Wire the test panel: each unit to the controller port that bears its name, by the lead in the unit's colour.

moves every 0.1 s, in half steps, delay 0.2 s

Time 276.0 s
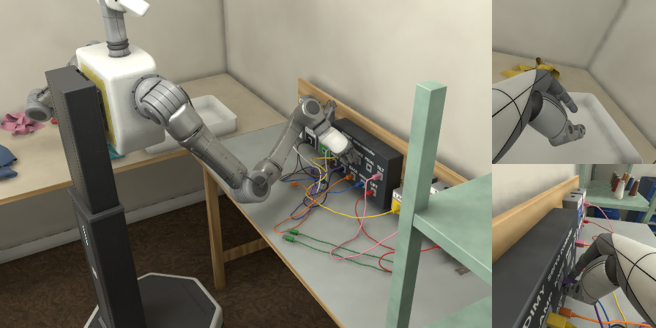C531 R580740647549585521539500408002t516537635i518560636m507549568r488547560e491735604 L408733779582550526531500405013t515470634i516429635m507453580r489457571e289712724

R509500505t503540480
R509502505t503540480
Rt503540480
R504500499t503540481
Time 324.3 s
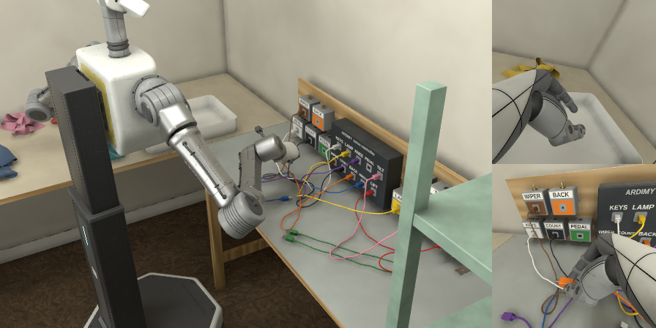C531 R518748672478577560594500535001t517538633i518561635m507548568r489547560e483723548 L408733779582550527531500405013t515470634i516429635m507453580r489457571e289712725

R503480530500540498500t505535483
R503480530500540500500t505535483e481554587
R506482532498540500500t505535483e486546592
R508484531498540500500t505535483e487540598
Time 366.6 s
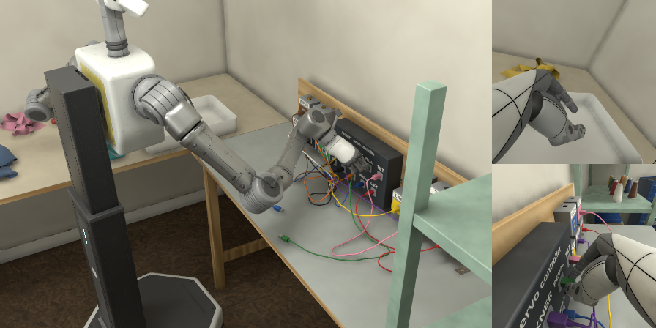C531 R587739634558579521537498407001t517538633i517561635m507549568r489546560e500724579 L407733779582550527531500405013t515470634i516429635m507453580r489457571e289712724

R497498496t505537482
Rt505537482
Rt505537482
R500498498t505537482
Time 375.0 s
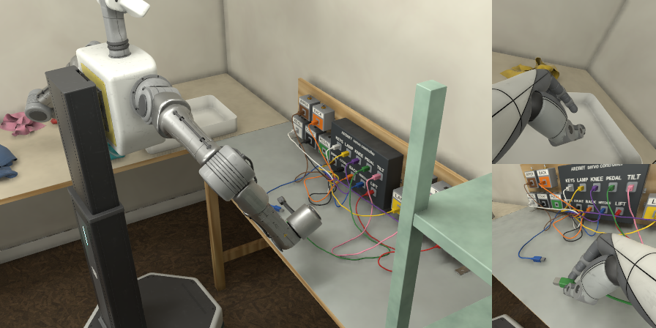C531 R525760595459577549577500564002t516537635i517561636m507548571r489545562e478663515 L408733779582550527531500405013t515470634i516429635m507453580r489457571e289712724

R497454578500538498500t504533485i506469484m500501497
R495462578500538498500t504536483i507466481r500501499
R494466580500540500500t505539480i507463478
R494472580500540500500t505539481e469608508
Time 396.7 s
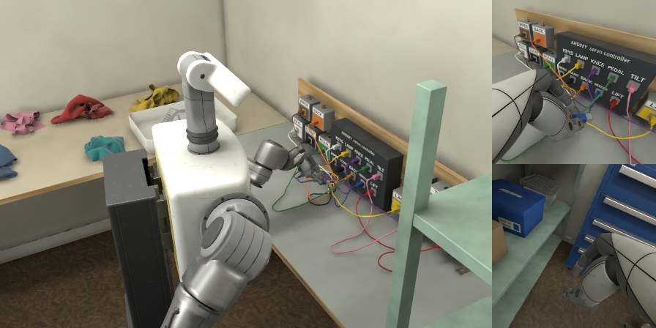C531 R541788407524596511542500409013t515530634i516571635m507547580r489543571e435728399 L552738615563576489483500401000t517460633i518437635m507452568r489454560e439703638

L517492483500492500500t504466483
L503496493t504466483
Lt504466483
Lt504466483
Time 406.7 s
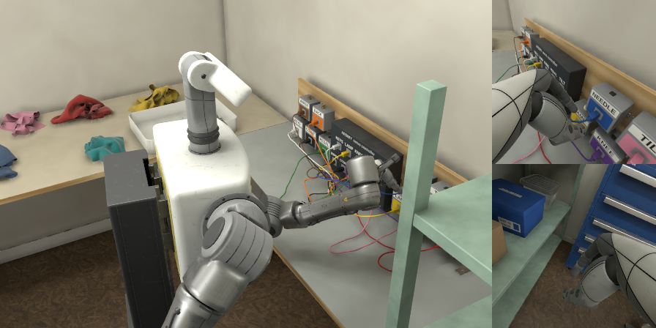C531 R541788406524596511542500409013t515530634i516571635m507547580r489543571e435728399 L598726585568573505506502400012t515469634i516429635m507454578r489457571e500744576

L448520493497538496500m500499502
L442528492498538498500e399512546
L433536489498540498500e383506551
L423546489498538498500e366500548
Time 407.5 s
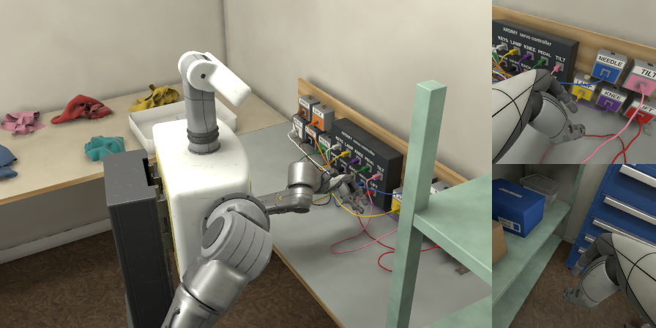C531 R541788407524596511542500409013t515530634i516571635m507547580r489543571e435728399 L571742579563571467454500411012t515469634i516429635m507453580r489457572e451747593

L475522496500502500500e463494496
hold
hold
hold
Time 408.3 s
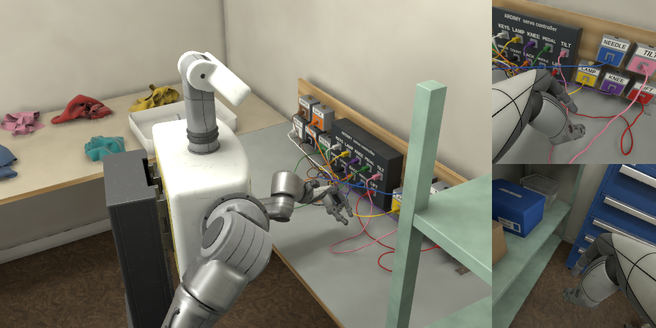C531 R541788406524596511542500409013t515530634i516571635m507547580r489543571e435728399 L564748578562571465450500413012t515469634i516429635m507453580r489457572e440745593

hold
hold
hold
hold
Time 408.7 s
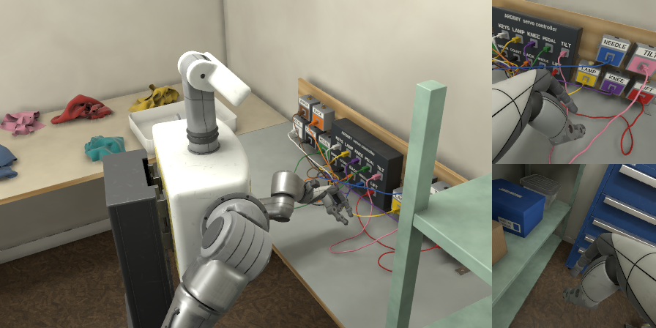C531 R541788406524596511542500409013t515530634i516571635m507547580r489543571e435728399 L564748578562571465450500413012t515469634i516429635m507453580r489457572e440745593

done
